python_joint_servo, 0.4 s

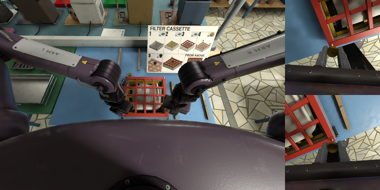R joints 109 37 -127 140 -62 -9 -154, 277 -145 132, 0 0 -100, -34 -94 0, 24. L joints 96 33 -113 136 -73 -10 165, 280 106 131, 0 0 -100, -42 -91 0, 23. Torso joints 840. Base. Camera 116 0 668, 42 0 -91, 1 -100 0
right.servo_j([1.906, 0.646, -2.217, 2.444, -1.084, -0.150, -2.693])
right.gripper.move(0.024)
left.servo_j([1.683, 0.577, -1.967, 2.368, -1.265, -0.168, 2.880])
left.gripper.move(0.023)
torso.move(0.840)
base.move(0.000, 0.000, 0.000)

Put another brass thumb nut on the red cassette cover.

right.servo_j([1.901, 0.636, -2.213, 2.436, -1.083, -0.148, -2.690])
right.gripper.move(0.000)
left.gripper.move(0.000)
